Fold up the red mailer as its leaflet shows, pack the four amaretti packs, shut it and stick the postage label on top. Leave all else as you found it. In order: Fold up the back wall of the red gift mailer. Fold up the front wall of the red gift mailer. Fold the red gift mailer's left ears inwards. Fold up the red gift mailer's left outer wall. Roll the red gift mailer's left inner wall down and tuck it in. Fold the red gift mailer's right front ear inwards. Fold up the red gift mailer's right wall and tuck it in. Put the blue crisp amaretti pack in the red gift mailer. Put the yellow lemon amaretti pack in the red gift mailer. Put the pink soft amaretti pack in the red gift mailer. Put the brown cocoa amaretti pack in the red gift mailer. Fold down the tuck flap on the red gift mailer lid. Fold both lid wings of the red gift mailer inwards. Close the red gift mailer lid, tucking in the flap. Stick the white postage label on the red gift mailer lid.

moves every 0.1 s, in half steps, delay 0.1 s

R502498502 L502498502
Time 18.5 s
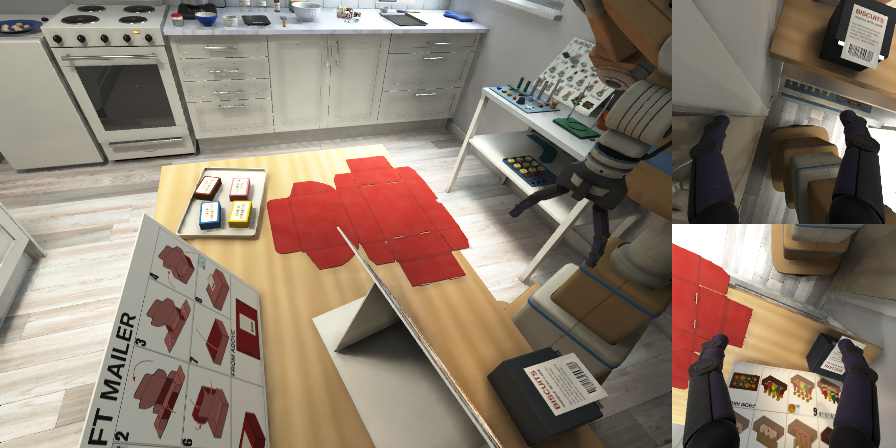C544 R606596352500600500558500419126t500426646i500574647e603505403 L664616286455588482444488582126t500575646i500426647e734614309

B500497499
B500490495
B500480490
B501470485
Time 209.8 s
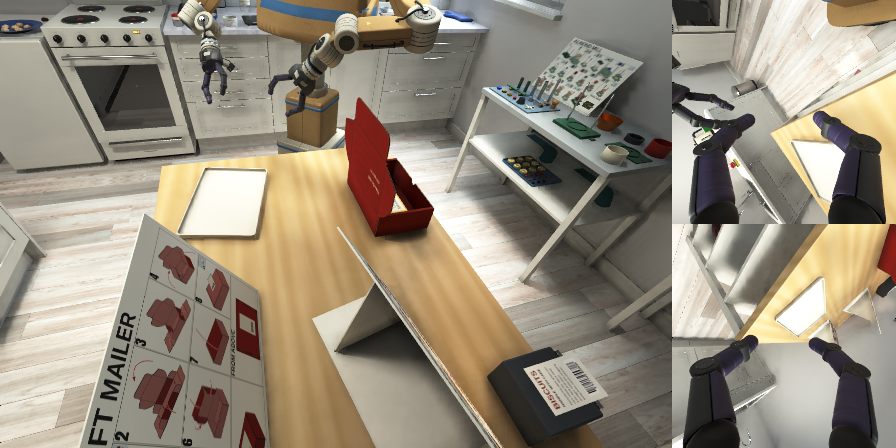C544 R409610514516566427573443464060t500461646i500538647e368578612 L464610507436574519565566463069t500543646i500457647e561548496

B461553475
B462552475
B463552475
B462554475
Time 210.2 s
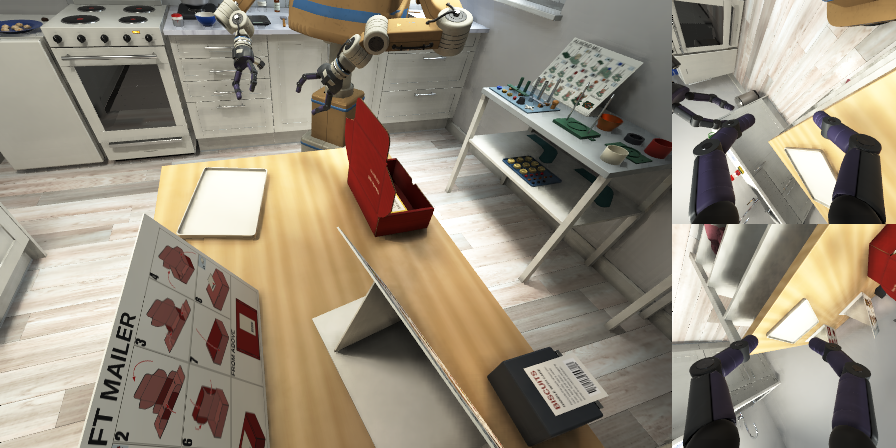C544 R431610525510567426570443458060t500461646i500538647e398578625 L485610513437574524562566458069t500543646i500457647e580548495

B463551476
B463550476
B465548477
B466547478
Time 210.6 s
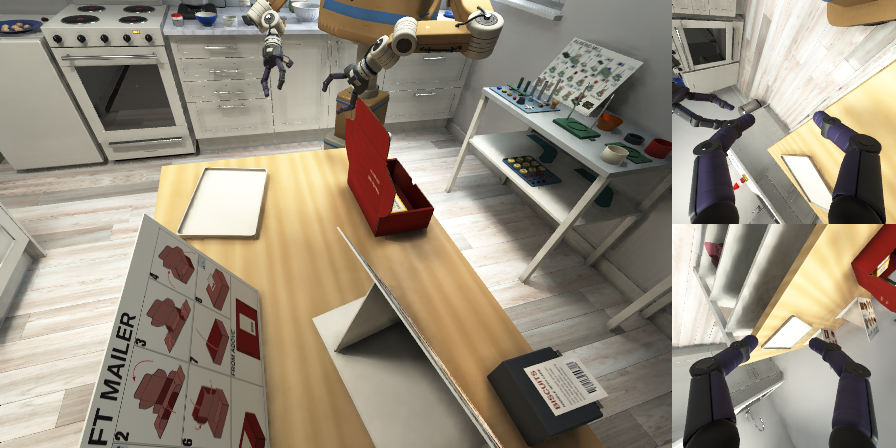C544 R454610534504566425567443453060t500461646i500538647e428578636 L506610518439574528559566454069t500543646i500457647e600548492

B466547478
B468543480
B470541480
B472538481
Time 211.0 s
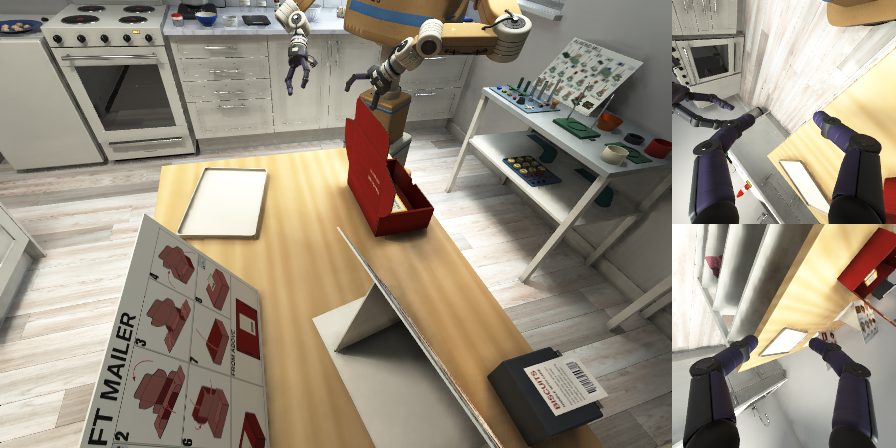C544 R474610540500567425564443449060t500461646i500538647e455578644 L525610521441574532556566450069t500543646i500457647e617548489

B473537483
B475534484
B477531485
B479528487
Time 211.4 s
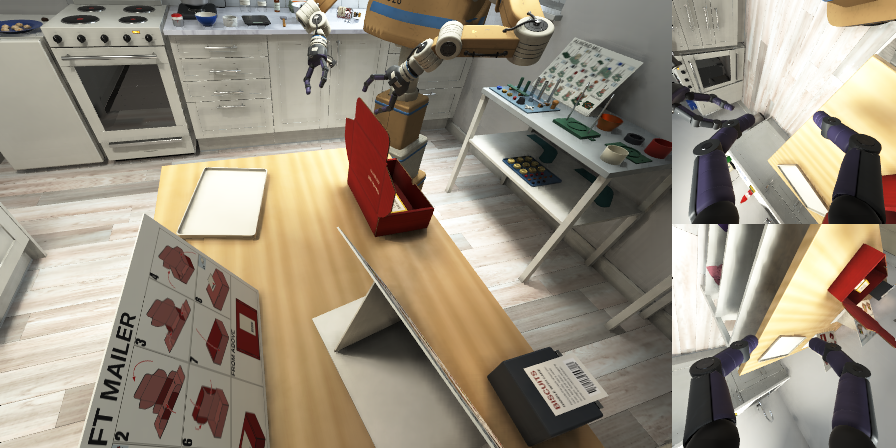C544 R489610544496567425561443445060t500461646i500538647e477578649 L539610522443574535553566447069t500543646i500457647e631548485

B482525488
B484521490
B487517492
B490514493
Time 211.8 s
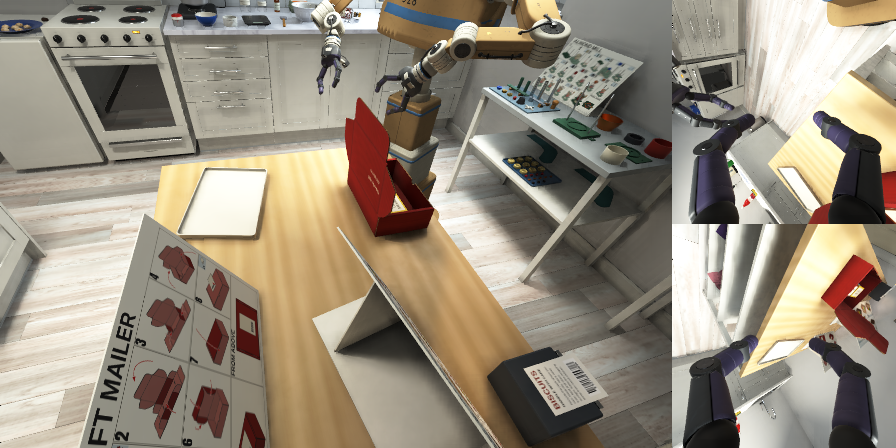C544 R500610546493567426559443443060t500461646i500538647e492578651 L550610522444574537551566445069t500543646i500457647e640548483

B492511495
B494507497
hold
B500503498
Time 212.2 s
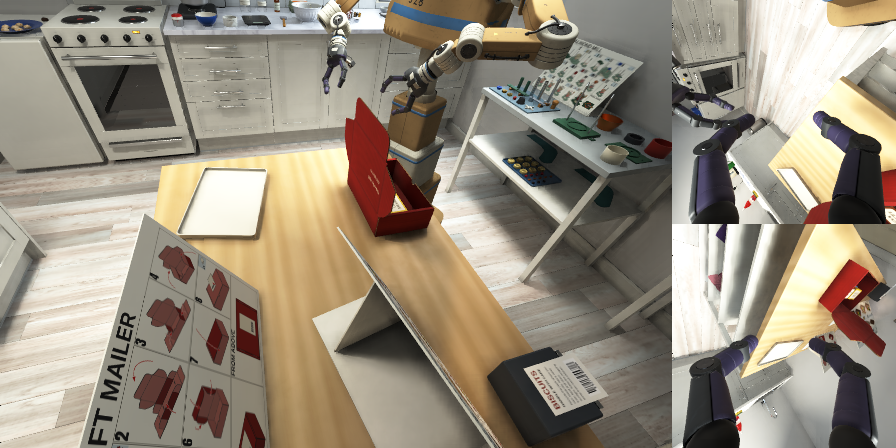C544 R504610547492567426559443443060t500461646i500538647e499578652 L554610522444574538551566445069t500543646i500457647e644548481

B502509495
B504516492
B505523488
B506529485
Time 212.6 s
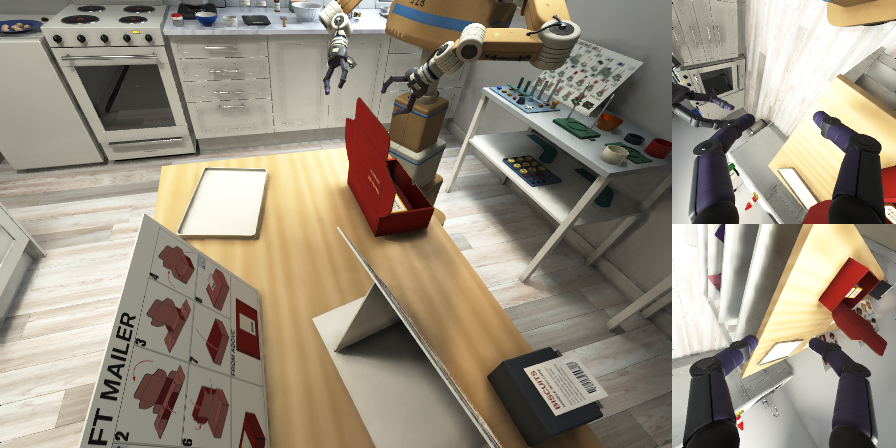C544 R505610545491566426557442442060t500461646i500538647e502578651 L554610520445574539550566444069t500543646i500457647e645548478

B508536482
B510542478
B511548475
B512554472
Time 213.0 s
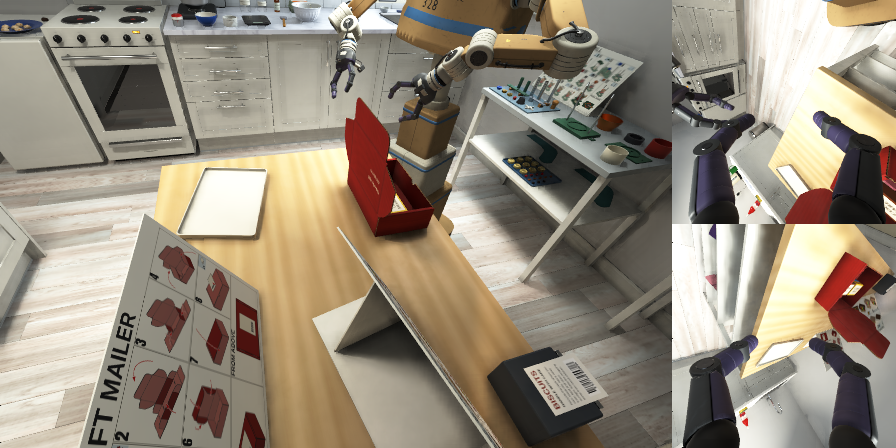C544 R511610536487566426554443438060t500461646i500538647e513578643 L559610508448574542546566441069t500543646i500457647e646548462

B513558470
B514562468
B515565466
B515567465
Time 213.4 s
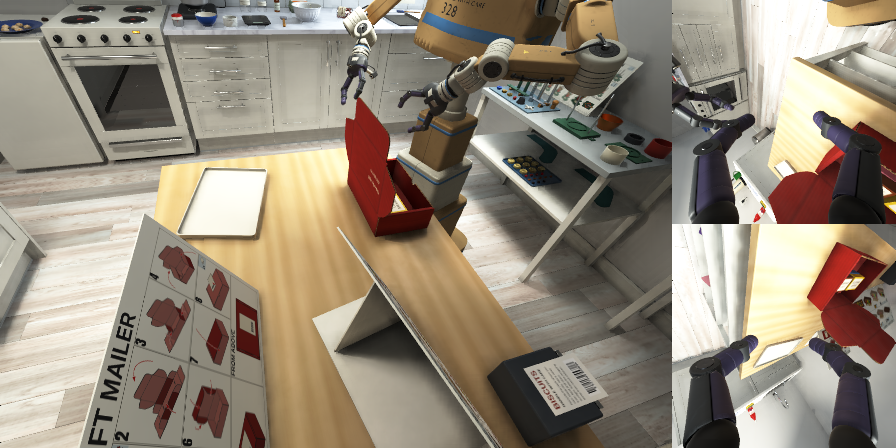C544 R520610523480566428548443434060t500461646i500538647e531578629 L564610490452574547540566437069t500543646i500457647e647548438

B515569465
B516570464
B517571463
B516569465
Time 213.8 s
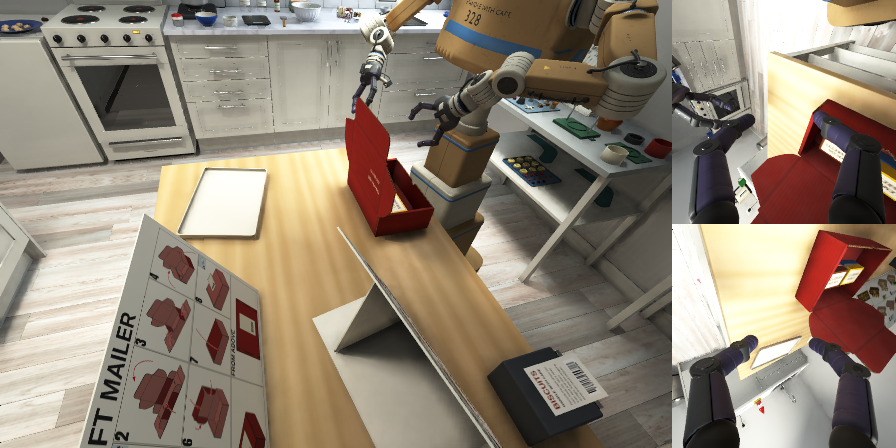C544 R528610506472566431540443429060t500461646i500538647e550578611 L569610469457574552533566433069t500543646i500457647e645548408

B515568465
B515565466
B515564467
B513558470
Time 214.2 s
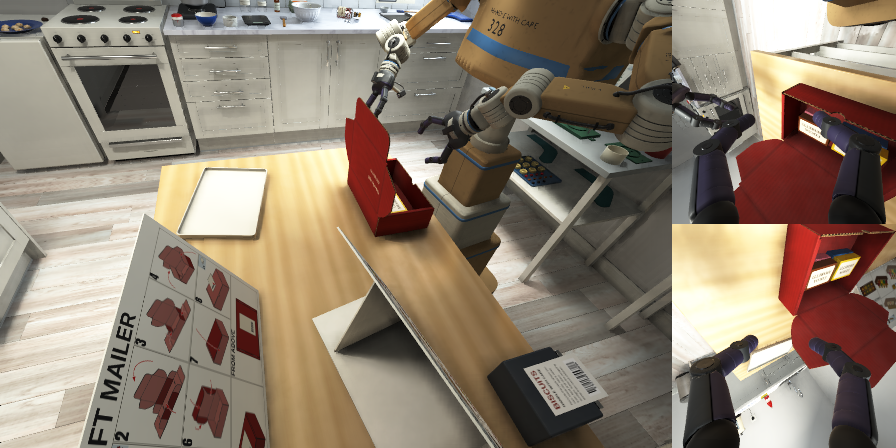C544 R534610489465567434533443425060t500461646i500538647e567578591 L570610448463574556526566430069t500543646i500457647e640548378

B512556471
B511550474
B510544477
B508539480
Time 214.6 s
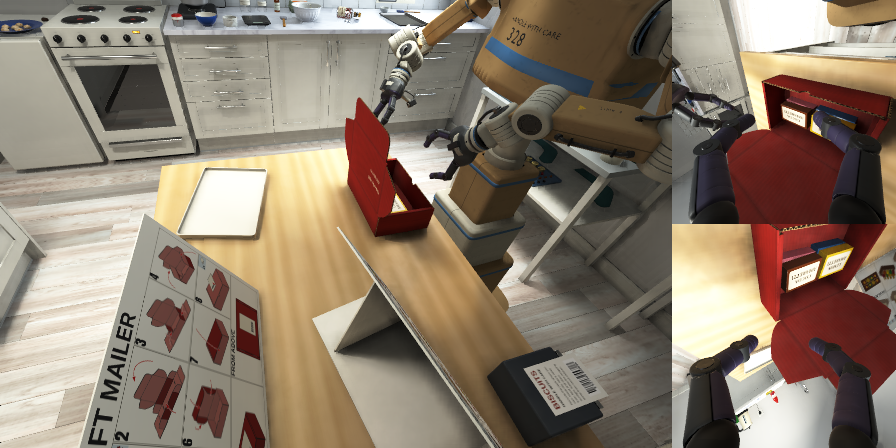C544 R537610475459567437526443422060t500461646i500538647e580578573 L570610431468574559520566428069t500543646i500457647e633548355

B506531484
B505525487
B504519490
B503512494
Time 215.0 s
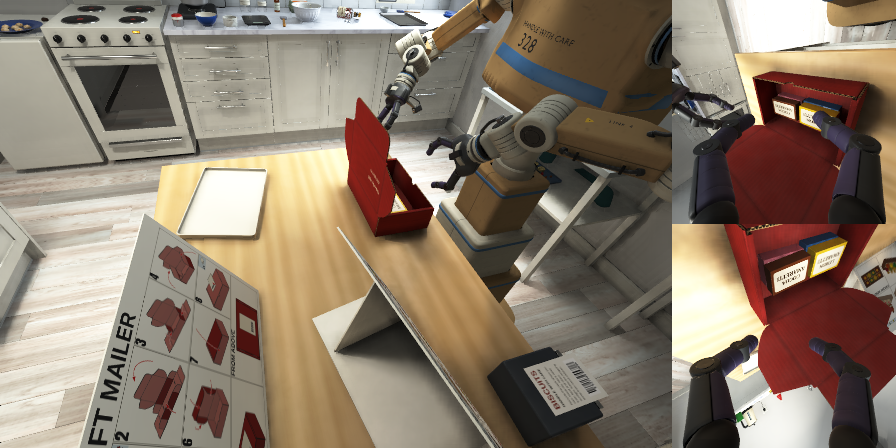C544 R539610467457567439522443421060t500461646i500538647e586578562 L570610422470574560517566427069t500543646i500457647e628548342

hold
hold
hold
hold
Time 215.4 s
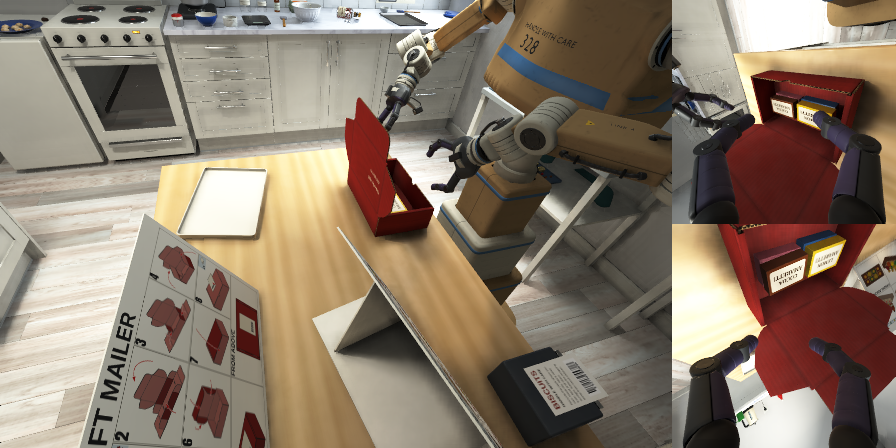C544 R539610466456567440522443421060t500461646i500538647e587578560 L569610420471574560516566427069t500543646i500457647e627548339

hold
R500494502498500498500 L502498502t500499500i500501500
R495478519492502487500 L498500512500502498500t500497500i500505500
R489462538484504476500 L492502525502504498500t500489499i500516498
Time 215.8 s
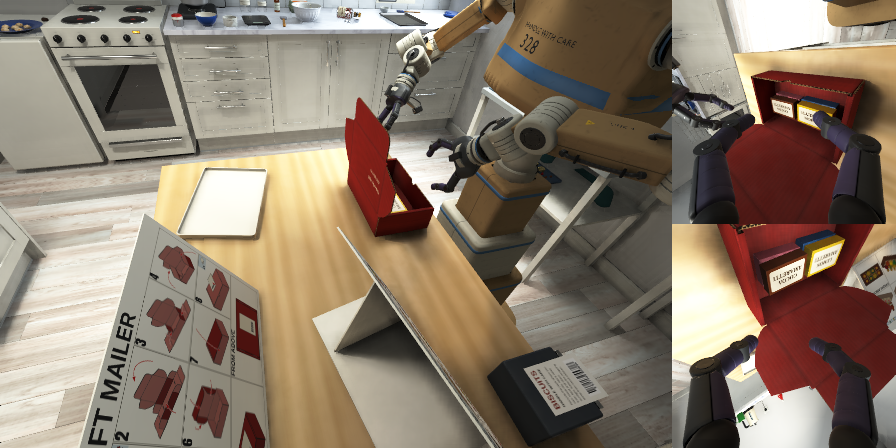C544 R538610466457566439521441422060t500461646i500538647e587578560 L569610421471574561516566427068t500542646i500458647e627548339

R485454549481504470500 L489504532501504496500t500496500i500506500
R485452551481504468500 L490504530501504496500t500487498i500517497
R485452547481504466500 L490504530502504498500t500503501i500495501
R484452545481504466500 L492504527502504498500i500493501
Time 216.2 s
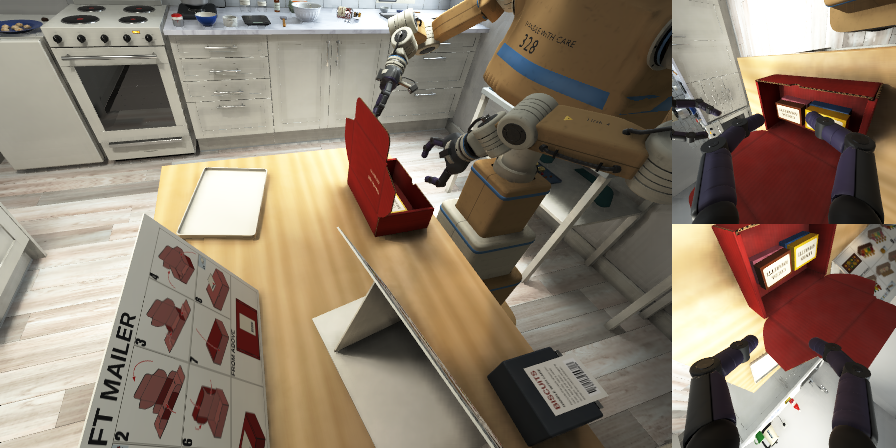C544 R535600476469566431504428430060t500461646i500538647e584570567 L566611427475574562516567427042t500531645i500472645e622549344

R484452543483504466500 L492506527499502496500t500507501
R483454539483504466500 L490508528499500496500
R483456535483504466500e479460511 L490510526499500496500
R482458527485504466500e475450510 L492510525
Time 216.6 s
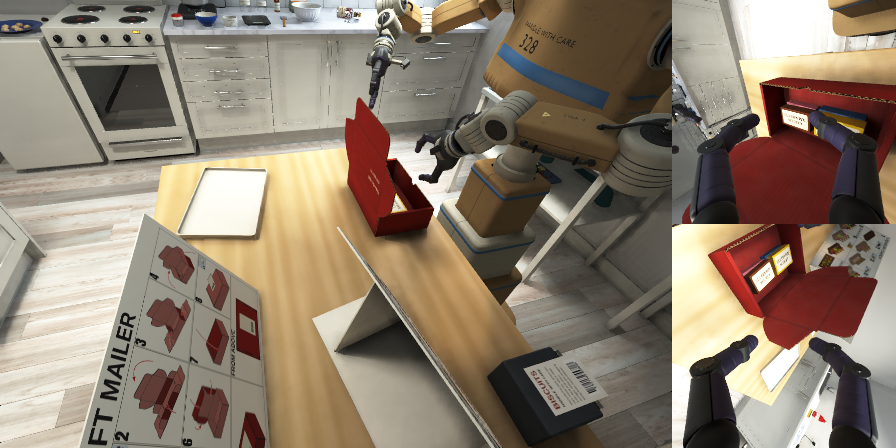C544 R531591485483562423482421441060t500461646i500538647e582562573 L564613433479575563517566427059t500538646i500463647e617551349

R475460512487504466500e465450495 L492510525500500498500
R471464494487504468500e456456476 L493512523499498496500
R464472463489504467500e444464448 L493514521499498496500
R458480431493504469500e434464421 L491514524499498496500
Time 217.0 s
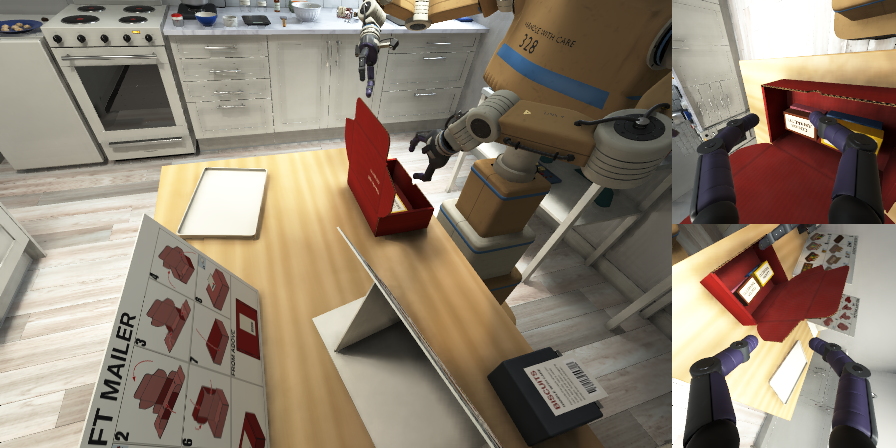C544 R525583486496556417460423450060t500461646i500538647e576552573 L562616439481576562519565427059t500538646i500463647e613552355

R457490413496502474500e436460406 L491514524499498496500
R459494411497504478500e445462401 L493512523
R475496443500504488500 L498506514500498498500
hold
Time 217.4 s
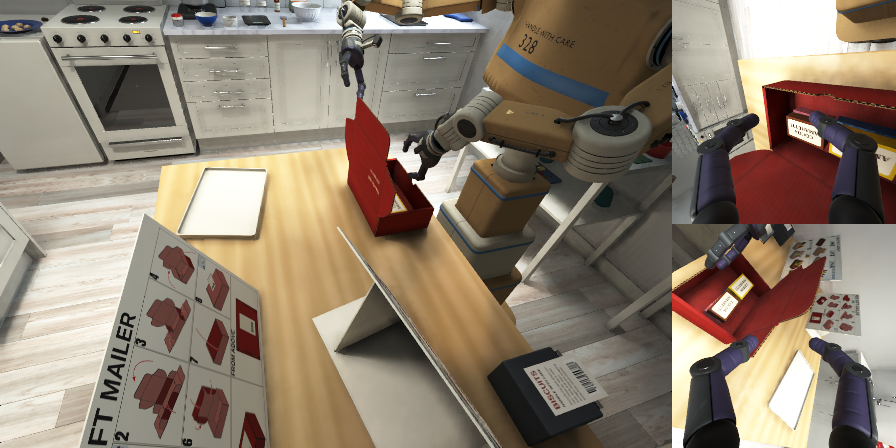C544 R516582469505553415445431453060t500461646i500538647e563544554 L559620444482576562521565427059t500538646i500463647e609554361

hold
hold
hold
hold
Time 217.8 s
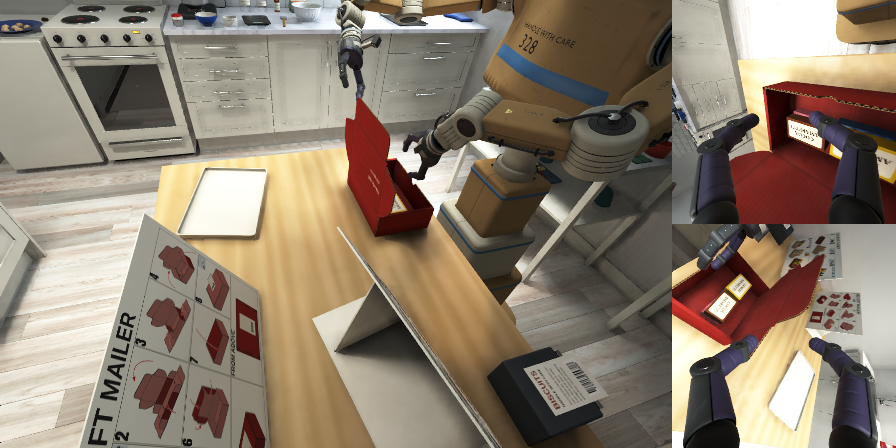C544 R516581468505554416445431453060t500461646i500538647e562544551 L559620444482577562522564427059t500538646i500463647e609554362

R503498495 L501498496
R505498493
L504496497
L504496497
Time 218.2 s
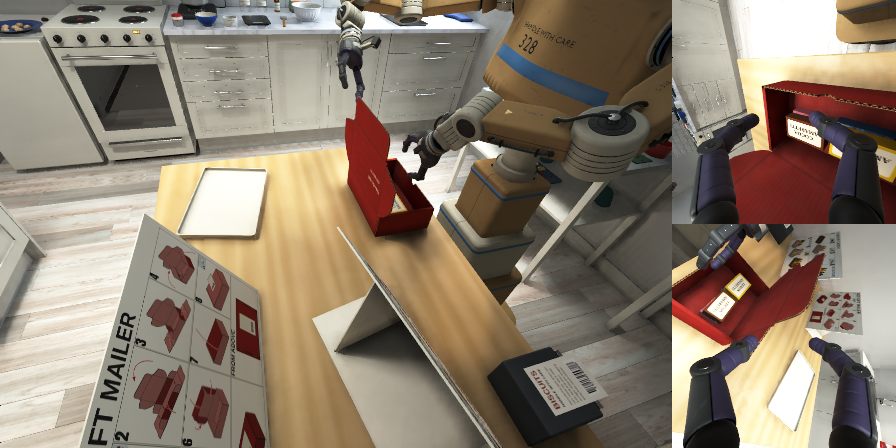C544 R516582467505554416445431453060t500461646i500538647e561544551 L559620444482576562522564427059t500538646i500463647e609554362

R504496499
hold
R511502478 L502508500
R520512442 L504530497
R528520417498500502500 L504544497
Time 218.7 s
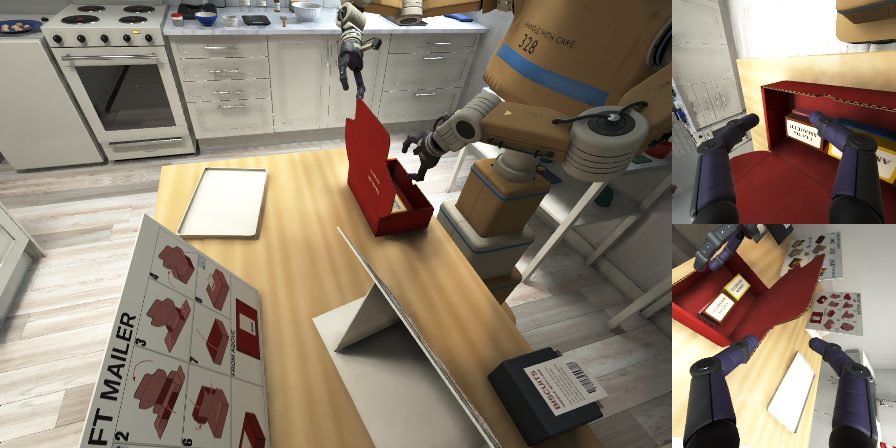C544 R516583464505554416445431453060t500461646i500538647e561544550 L559622444482576562522564427059t500538646i500463647e609554362

R529522409499498506500 L504548497
R525518422498494514500 L504546497
R522514440495492523500 L504548497
R517510461494490529500 L504548497498500502500
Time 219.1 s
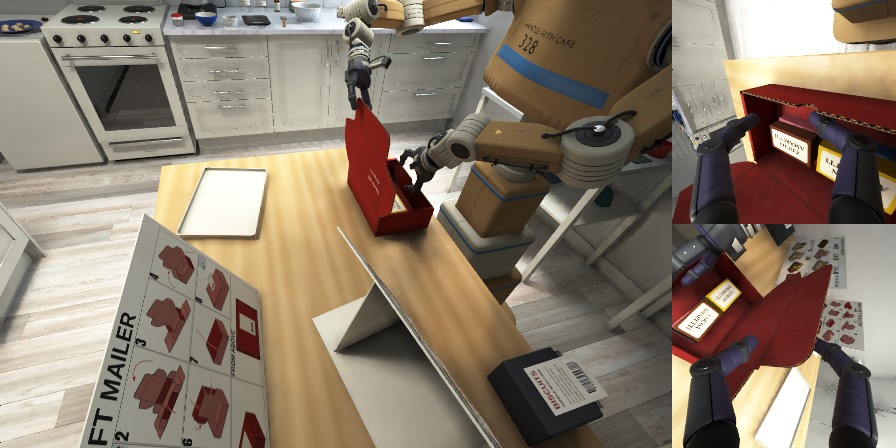C544 R521587447504553415451427452060t500461646i500538647e561550541 L559633443482576562522565427059t500538646i500463647e610559365

R512508474495488533500 L504548499
R508502487496488531500 L504540497
R505500495498486529500 L505528491
R505498503498486529500 L505516491
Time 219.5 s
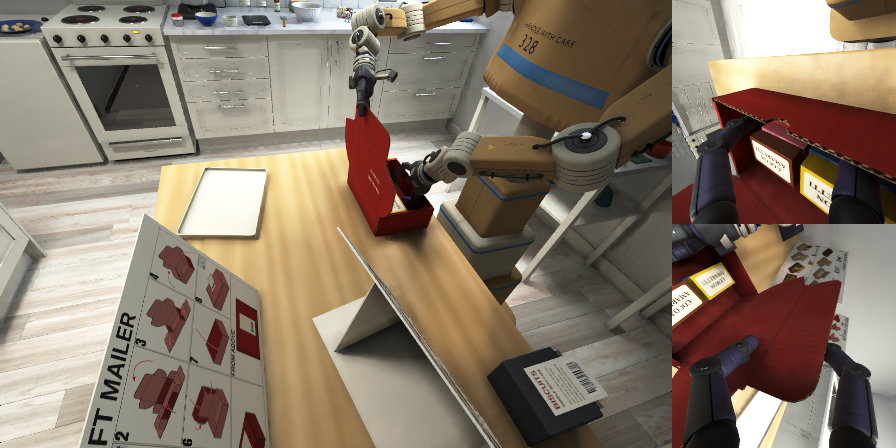C544 R523589442500551414474417451060t500461646i500538647e562554541 L559642443482577562521564426056t500535646i500463647e612564368

R509496507498484531500 Lt500505501
R513496508500482530500 Lt500509501
R513498508501482532500 Lt500512502
R513498508501482534500t500501500 Lt500514502
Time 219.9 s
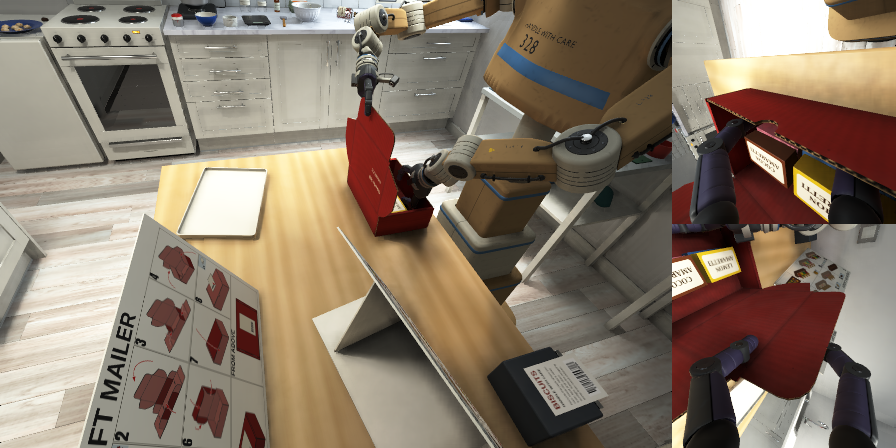C544 R525589443499550414499414450060t500461646i500538647e563554543 L560643442482577561521564426051t500530644i500463647e612565368

R511500508501480534500 Lt500515502
R511502506501480534500 Lt500516502
R511502506501480534500i500499499 Lt500517502
R511504506501480534500 Lt500519502
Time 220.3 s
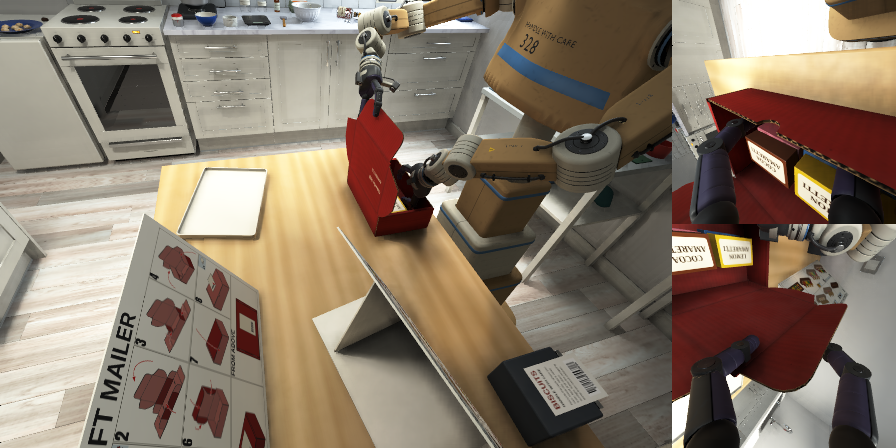C544 R527590444499550414527417451059t500463646i500539647e564553546 L560643442482577562521564426052t500531645i500463647e612565368

R509508507499480536500 Lt500520502
R509512505499480536500t500498500 Lt500521502
R511518504501480536500t500496500i500498500 Lt500521501
R511528504501482532500 Lt500522501
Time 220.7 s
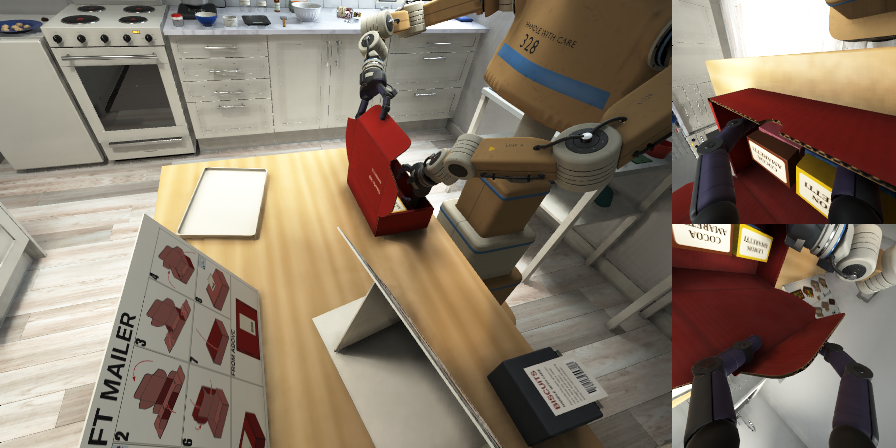C544 R529592445499550413553427457057t500466645i500539646e564554549 L559643442482577562521564426054t500533646i500463647e612565368

R510542502500484530500t500493501i500497500 Lt500523501
R506554501501490518500t500491501i500496500 Lt500523500
R500560500502498500500t500491501i500495500 Lt500524500
R500550500501504492500t500491501 Lt500524500
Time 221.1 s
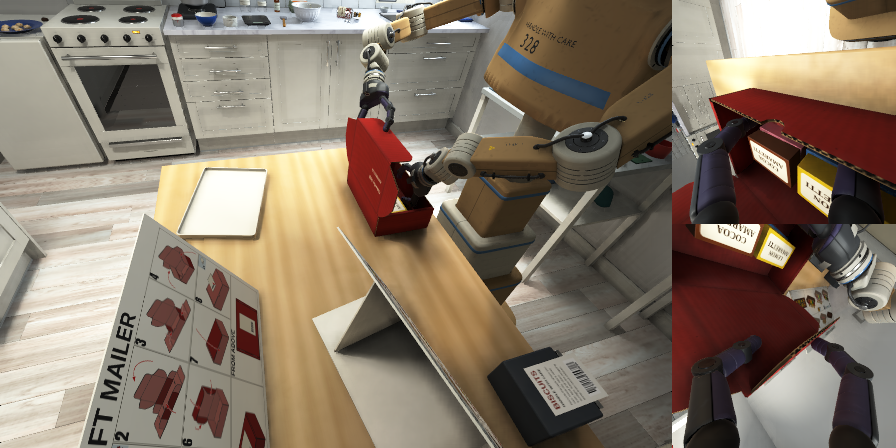C544 R531601445499550413567436463060t500464646i500541647e566557550 L559642443482577562521564426056t500535645i500463647e612564369

R500524500i500494500 Lt500524500
R500510500t500498500i500496499
Rt500506499i500492499
R504484499503498506500t500507499i500490499
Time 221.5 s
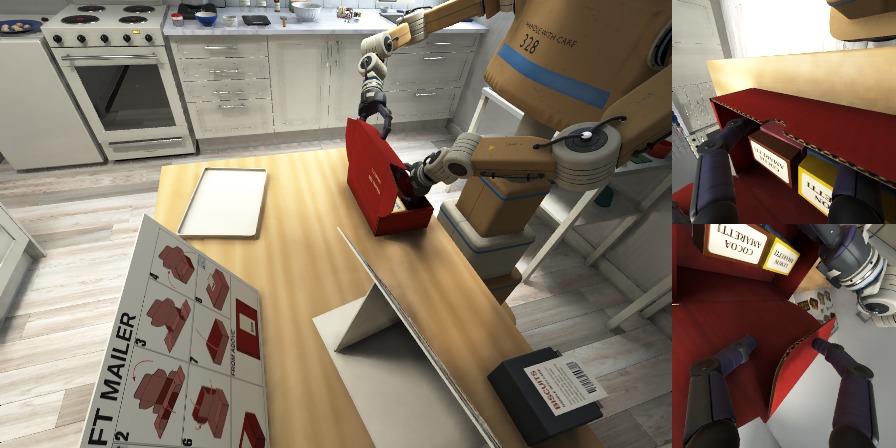C544 R530605445499549413564434462064t500461646i500541646e567559548 L559642443482576562521564426057t500536645i500463647e612564369

R512448500502494512500 Lt500524500
R513430504501496506500t500497500i500498500
R507440509501504490500t500495501e492470515
R501458510501512478500e493478509
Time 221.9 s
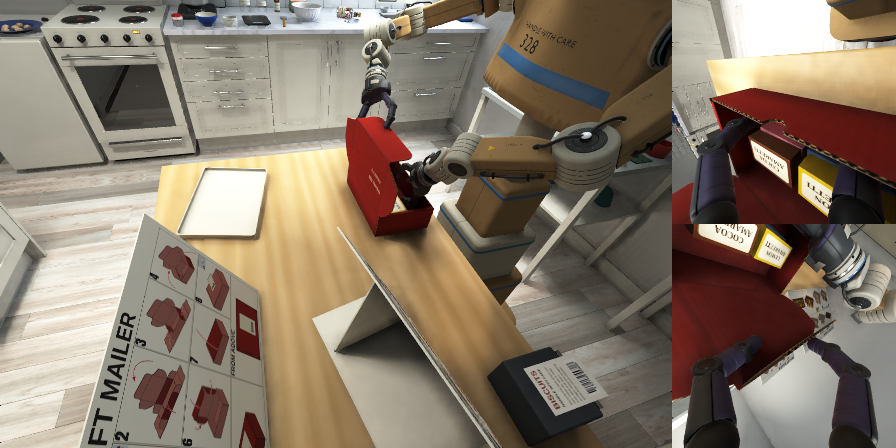C544 R532595446499550413567436462055t500465645i500536646e566556551 L559642443482576562521564427057t500536645i500463647e612564369

R497472508500516472500
R496482525501512478500 L505488493
R495490551504502489500 L505444495e493470477
R494494568506496499500 L509410491500502502500t500517500
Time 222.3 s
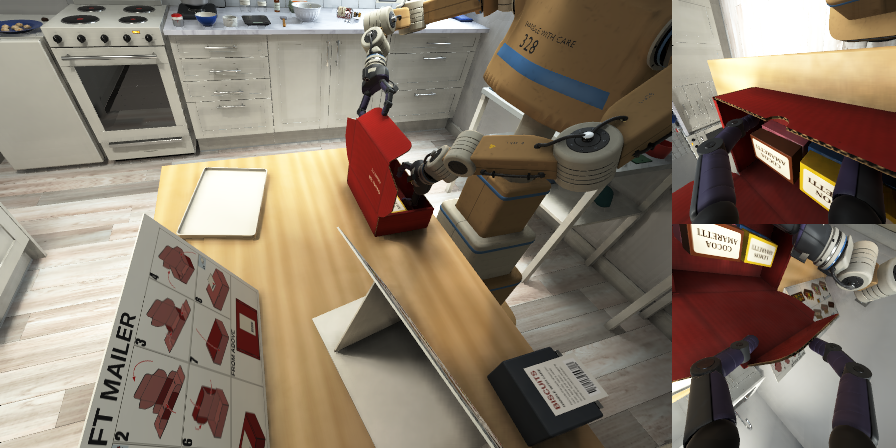C544 R531591451499551414552427456059t500462646i500537646e566553554 L559640442482577561522564426069t500548646i500463647e612564368

R495498576507490507500 L515396478501506508500t500493501
R496502569508486513500 L526410456500512514500t500483501
R494504557507484519500 L536430430501516522500t500483500
R495506545505484521500 L538450412500520526500t500490499
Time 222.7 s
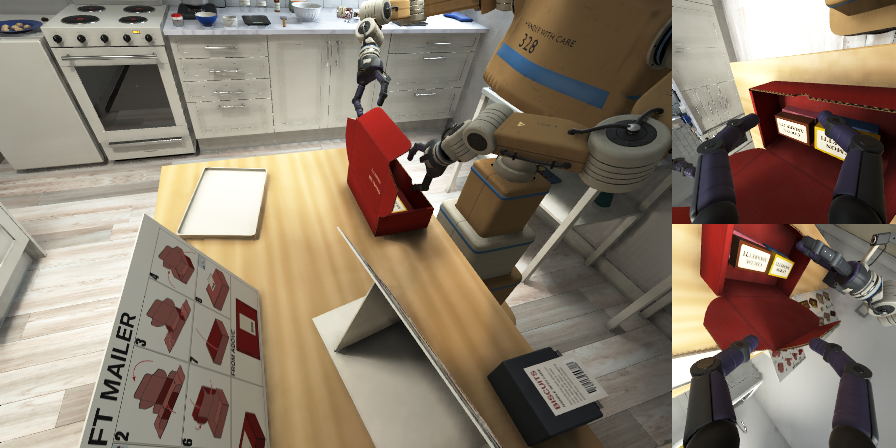C544 R529591467502555417560433457060t500462646i500538646e568548563 L563621436479576562512565425066t500545647i500463647e614555356

R497504537503484522500 L535464406498522527500
R495504535503484522500 L526472405496524529500t500498500
R495508533503484520500 L517478409496524529500
R494508531503482520500 L509482412494524529500e548470458
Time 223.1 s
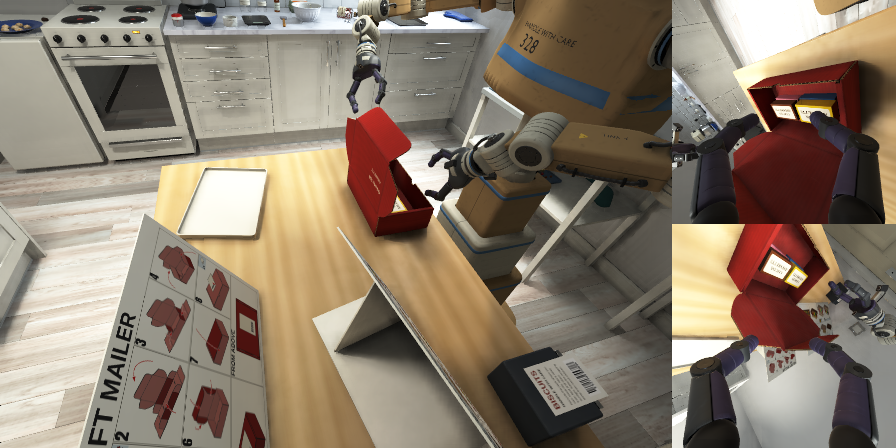C544 R527593475503558418575445463060t500462646i500538646e569545567 L569614415473572564486563424059t500539646i500463647e628549339

R494508527503482522500 L506486414492522527500e542470468
R494508525503484522500 L501486413492522529500
R495508523503484522500 L498488419492522527500
R495508521503482522500 L495488424490522528500
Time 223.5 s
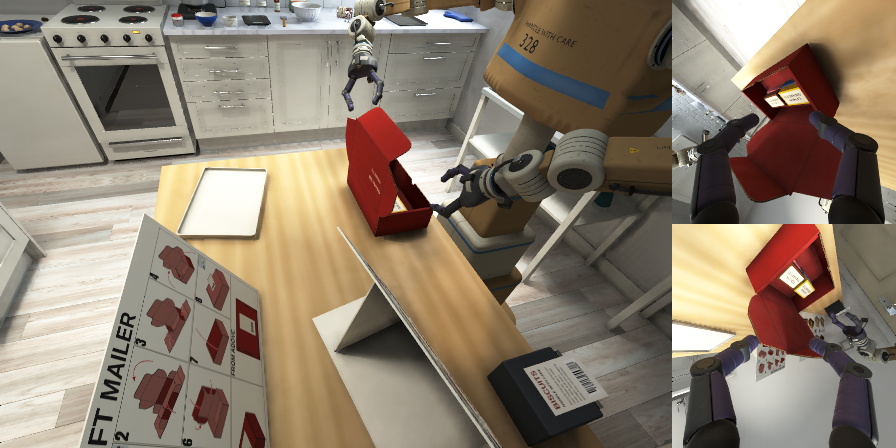C544 R525595481504560420587458473060t500462646i500538646e569543568 L569611397469569565461553425059t500538646i500463647e639543331

R493510519503482520500 L488488429490524528500
R492512517503482520500 L481488438490524528500
R490512516503484522500 L476488449488522528500
R492512513503484520500 L468488460486522528500
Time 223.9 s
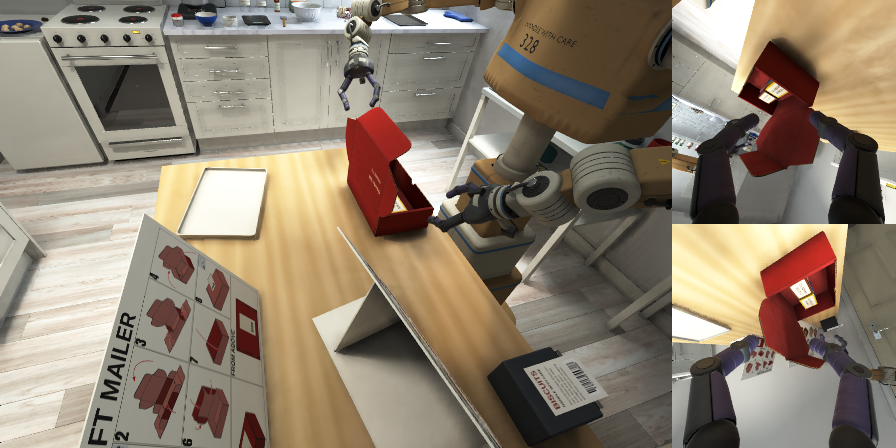C544 R523598485505562422595473485060t500462646i500538646e568541567 L565609382466567566438537430059t500538646i500463647e642540329

R489510510503482520500 L459488472486522526500
R486510504503482522500 L453488481486522526500
R481512497503484522500 L448488488486522526500
R475514481503484522500 L444486492486522526500
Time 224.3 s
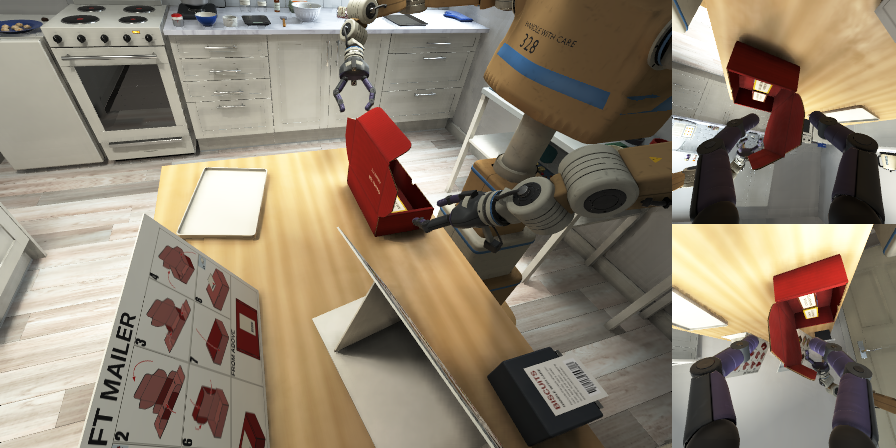C544 R520601487505565424599489497060t500462646i500538646e566540565 L556607376464567565422516440059t500538646i500463647e636538331

R469516466505486521500 L443484494485522524500
R473512470505490518500 L457488496488518518500
R487504484 L480492499494508511500
R502496498501500504500
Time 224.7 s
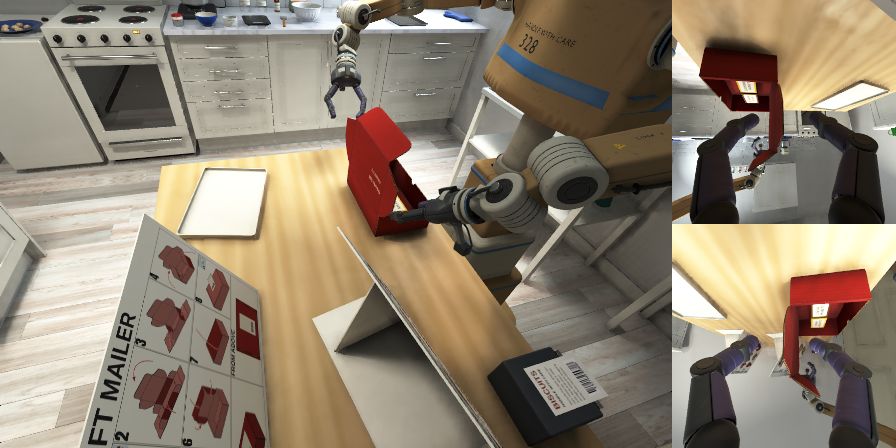C544 R513605481504567426600502507060t500462646i500538646e562539555 L544605374463567565412498452059t500538646i500463647e626536337

R506494501
hold
hold
hold
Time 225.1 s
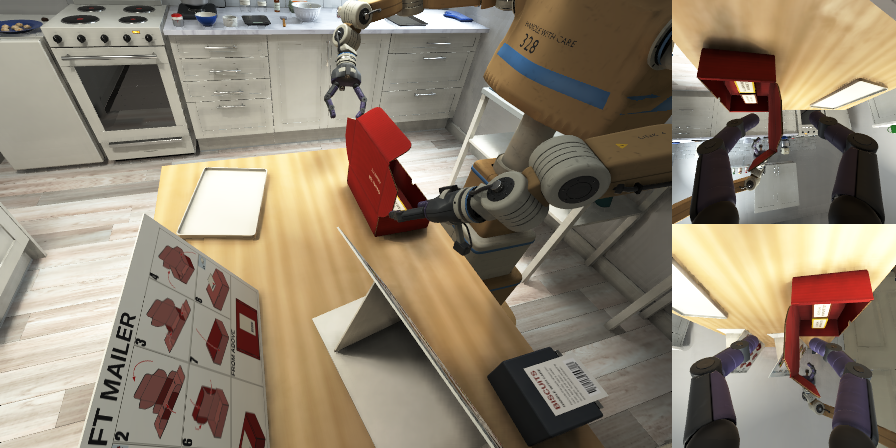C544 R513605481503567426600503506060t500462646i500538646e562539555 L545604374462567564413497451059t500538646i500463647e626536337

R503498504 L503500506
hold
hold
hold
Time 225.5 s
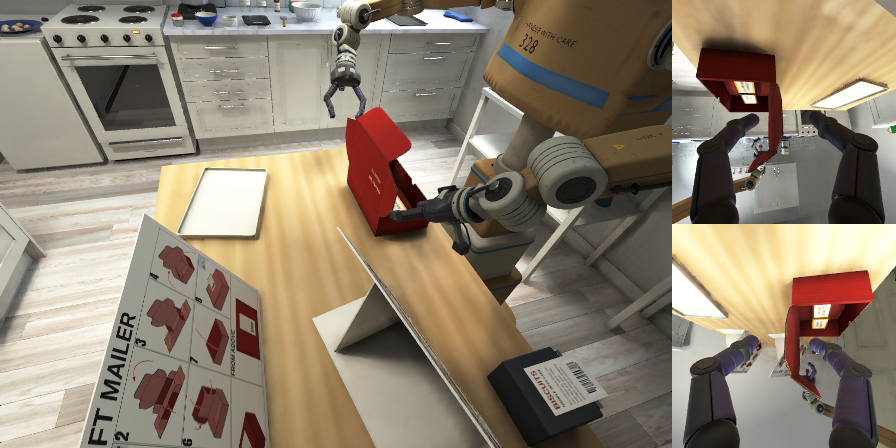C544 R513605481503567426600503506060t500462646i500538646e562539555 L545605375462567564413497451059t500538646i500463647e626536337

R506502483t500505500i500495500 L497500521t500495500i500505500
R507504467 L490504540
R510506458t500505500i500495500 L487506546t500495500i500505500
R514506458t500505500i500495500 L489506546t500495500i500505500
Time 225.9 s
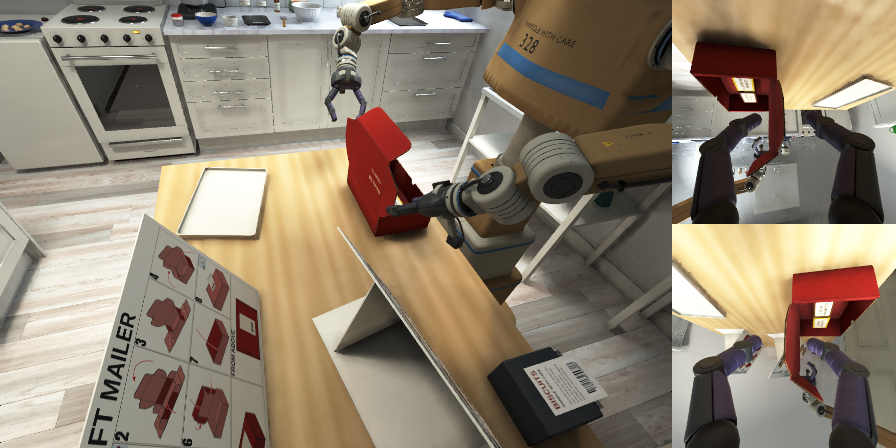C544 R514606476503567426600503506052t500466646i500534646e561540553 L543606380462567564413497452051t500534646i500466647e625537338

R518506457t500505500i500495500 L489506548t500495500i500505500
R517506461t500505500i500495500 L490506544t500495500i500505500
R510502474t500506500i500495500 L496502529t500495500i500505500
Rt500506500i500495500 L501498510t500495500i500505500
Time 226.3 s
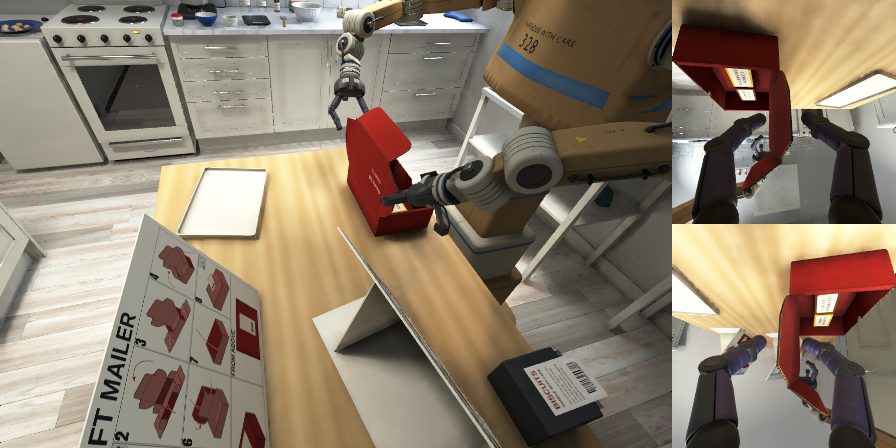C544 R516608468503567426600503507040t500472646i500529646e561543549 L540608390462567564413497452040t500528646i500472647e621539341

Rt500505500i500495500 Lt500495500i500505500
Rt500506500i500495500 Lt500495500i500505500
Rt500505500i500496500 Lt500495500i500505500
R504498501500498500500t500505500i500495500 Lt500495500i500505500
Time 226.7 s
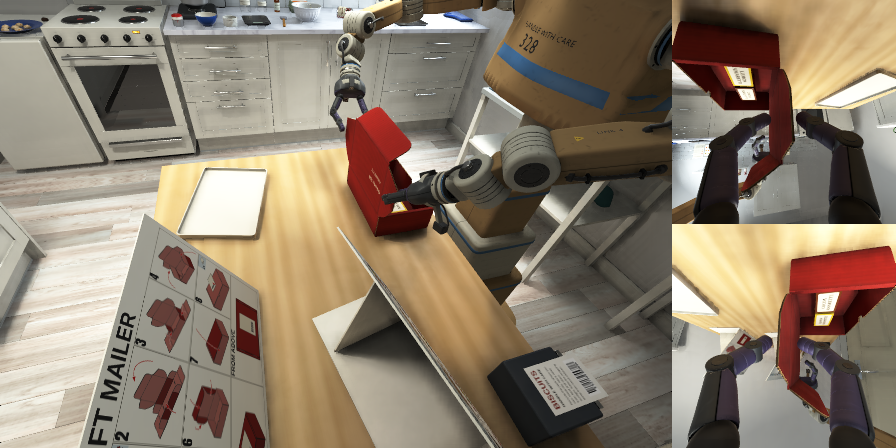C544 R516608467503567426600503506027t500479646i500523646e561543548 L540608390462567564413497451027t500521646i500477647e621540341

Rt500505500i500496500 Lt500495500i500505500
Rt500505500i500496500 Lt500495500i500505500
Rt500505500i500496500 Lt500495500i500505500
Rt500505500i500496500 Lt500495500i500505500
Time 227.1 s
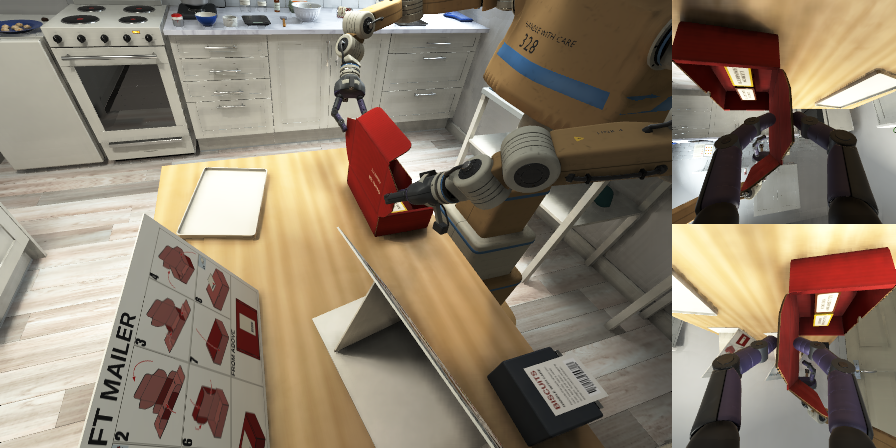C544 R516608467504567426600503507016t500486646i500518646e560543548 L540608390462567564413497451015t500515646i500483647e621540341

Rt500505500i500496500 Lt500495500i500506500
Rt500505500i500495500 Lt500495500i500506500
Rt500506500 Lt500495500i500506500
R506496501500504500500i500495500 L505498503500496498500t500501500i500506500
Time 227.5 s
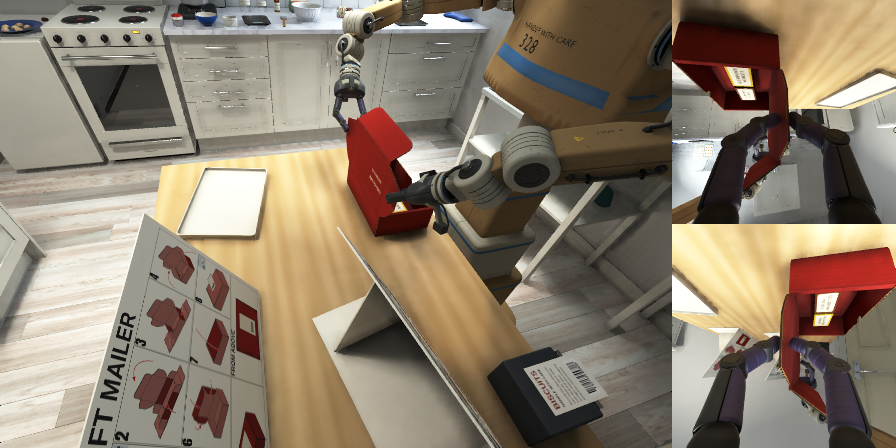C544 R516608467504567426600503507005t500492646i500513646e560543548 L540608390462567564413497451003t500509646i500490647e621540341

R512498500499516496500i500495500 L511498506501484496500t500499499i500502499
R520498501501528494500t500502499i500499500 L518498510501472494500t500493497i500509496
R525498502501532494500t500508496i500492496 L520498511503468493500t500485494i500515492e529508480
R524498500499534494500t500513493i500485492 L520496511505466495500t500483492i500520489
